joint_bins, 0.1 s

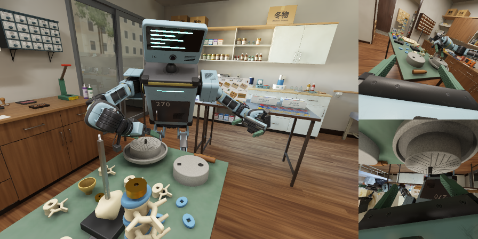R joints 109 22 -70 63 -55 108 66, 515 -88 127, -66 47 -58, -40 -88 -26, 110. L joints 3 53 33 113 -37 51 -68, 442 385 156, 62 -78 0, -77 -61 19, 110. Torso joints 305. Base. Camera 1183 54 449, -94 1 -33, -1 100 4

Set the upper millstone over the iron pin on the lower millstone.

134 124 122 122 127 128 113 255 149 137 106 118 131 136 122 255 128 128 128 128
